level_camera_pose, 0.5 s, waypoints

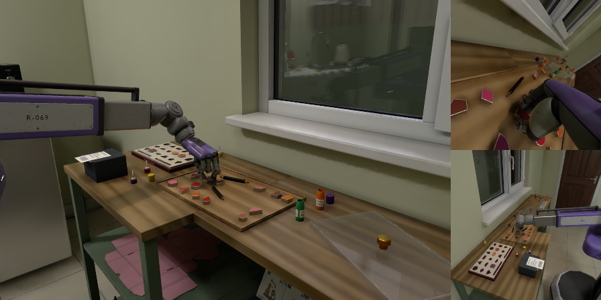R -67 400 1026, 4 100 -2, 88 -4 -47, 16, tips 16 32 122, 24 64 122, 7 62 123, -8 30 75, -18 31 67. Base. Camera 429, -1 29 96, 100 3 0
R483600506504600498588496453016t500500500i500500500m500500500r500500500l500500500 B500500500

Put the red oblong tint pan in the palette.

R479591518504600499595496468001t500503499i500501501m500497499r500500499l501500500
